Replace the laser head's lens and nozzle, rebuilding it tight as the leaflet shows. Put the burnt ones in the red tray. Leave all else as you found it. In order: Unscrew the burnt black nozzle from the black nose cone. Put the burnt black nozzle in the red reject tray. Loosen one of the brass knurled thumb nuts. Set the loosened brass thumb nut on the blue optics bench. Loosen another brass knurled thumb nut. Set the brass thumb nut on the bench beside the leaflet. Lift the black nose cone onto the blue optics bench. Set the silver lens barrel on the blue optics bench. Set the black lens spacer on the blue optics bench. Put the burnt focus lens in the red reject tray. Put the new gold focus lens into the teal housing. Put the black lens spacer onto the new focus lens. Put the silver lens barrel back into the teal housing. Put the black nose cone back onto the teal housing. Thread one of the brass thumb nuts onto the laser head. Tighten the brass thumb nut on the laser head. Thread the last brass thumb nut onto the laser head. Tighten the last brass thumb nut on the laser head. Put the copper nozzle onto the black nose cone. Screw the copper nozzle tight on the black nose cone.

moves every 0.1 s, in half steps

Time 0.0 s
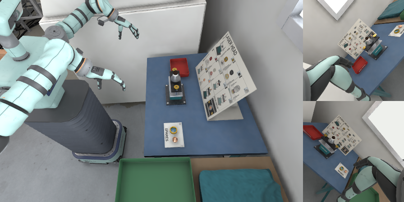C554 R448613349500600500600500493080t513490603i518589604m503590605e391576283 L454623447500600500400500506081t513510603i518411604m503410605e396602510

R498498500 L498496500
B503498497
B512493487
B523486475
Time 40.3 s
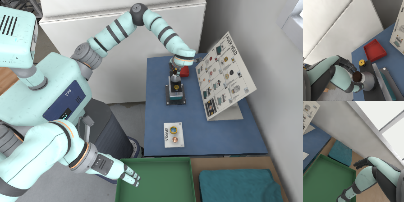C554 R466613271500600500591500459080t513490603i518589604m503590605e390576229 L515650400499600500528500404035t513485605i518437606m504437605e475585430

L498498499500608500500
L498498501498608499500
L498496501498608499500
L498496499500608500500
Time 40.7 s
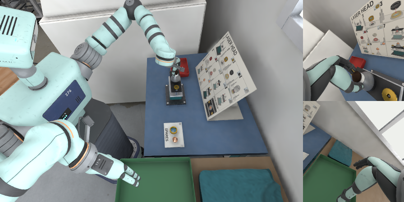C554 R466613271500600500591500459080t513490603i518589604m503590605e390576229 L515650400499600500448500415035t513485605i518437606m504437605e467583442

L498496499498608499500
L498498501498606499500
L498496501498608499500
L498496501498608501500
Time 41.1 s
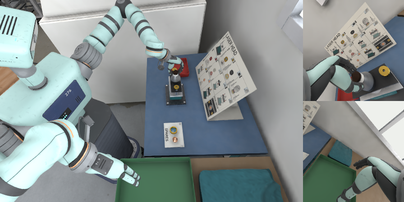C554 R466613271500600500591500459080t513490603i518589604m503590605e390576229 L515650400499600501402499481035t513485605i518437606m504437605e453588457

L498496501496600499500
L499496502496560499500
L501496502496520499500
hold
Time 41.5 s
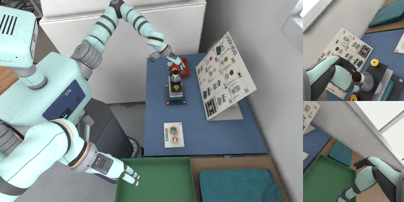C554 R466613271500600500591500459080t513490603i518589604m503590605e390576229 L515650400500600500404500530035t513485605i518437606m504437605e446591462

hold
hold
hold
L496496501
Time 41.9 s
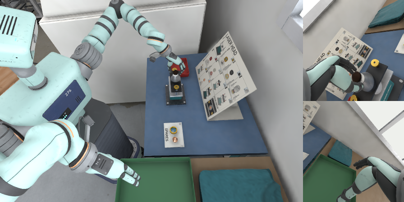C554 R466613271500600500591500459080t513490603i518589604m503590605e390576229 L515650400500600500404500529035t513485605i518437606m504437605e445591462

hold
L498498501
L498498501502500501500
hold
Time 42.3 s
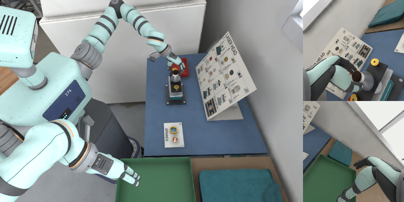C554 R466613271500600500591500459080t513490603i518589604m503590605e390576229 L515651400500600500404500529035t513485605i518437606m504437605e445591463

L496496499500500500500
Lt500494500i500506500m500505500
L499494498500498500500
Li500506500m500505500
L499496498500498500500t500495500i500501500m500505500
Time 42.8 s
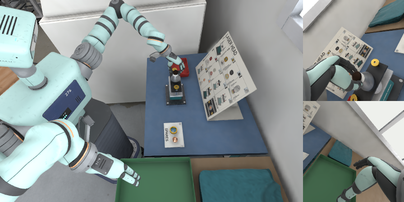C554 R466613271500600500591500459080t513490603i518589604m503590605e390576229 L515650400499600500404499528026t513480605i518442606m504442605e446591462

Lt500500499m500505500
L496496499500498500500m500503500
L496496499500496500500t501493499i500506499m500501499
L496496499500490500500t501488498i500509498m500503498
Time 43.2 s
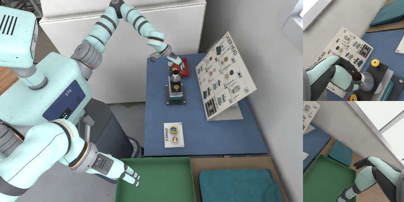C554 R466613271500600500591500459080t513490603i518589604m503590605e390576229 L515650400499600500403499526024t513480604i518442606m504444606e446591462

L496496499501474498500t501489498
L496496499501450498500t501489497i499508497m500504498
L498498499500424500500i499509498
L498498499500404500500t502488497e566478445
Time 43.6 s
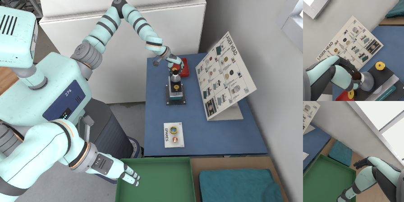C554 R466613271500600500591500459080t513490603i518589604m503590605e390576229 L515650400499600500401499490022t512478604i518443605m504444605e451589459

L498496499502394501500t502486496i499511497m500505498
L498496499502390501500t502485496i499512497
L498496499502390501500m500505499
L498496501502390501500t502484496
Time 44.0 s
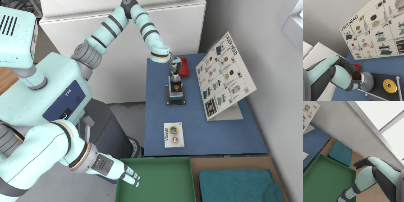C554 R466613271500600500591500459080t513490603i518589604m503590605e390576229 L516650400500600499439499421021t512478604i518444606m503444605e466584444

L498496501502388501500
L496496501502390501500
L496498501502392501500
L496498501502392501500
